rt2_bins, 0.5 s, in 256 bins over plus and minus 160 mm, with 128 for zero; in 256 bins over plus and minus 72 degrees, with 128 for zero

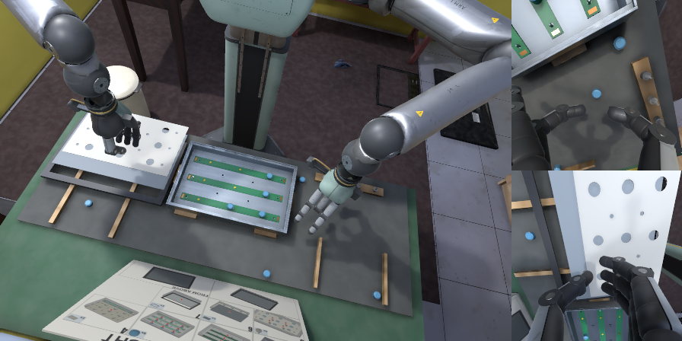R 450 -242 947, 1 0 -100, -100 0 -1, 10, tips 0 -15 145, 23 13 146, 0 13 146, -23 13 146. L 444 314 898, 0 1 -100, -87 50 1, 28, tips 0 24 129, 23 -103 129, 0 -22 131, -23 -103 129. Base. Camera 792 114 1608, -48 -1 -88, -21 97 11

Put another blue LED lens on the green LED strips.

0 128 128 128 128 128 128 234 128 128 128 128 128 128 128 128 128 128 128 128 129 126 98 128 127 128 196 128 128 128 128 128 128 128 128 128 128 128 128 128 128 128
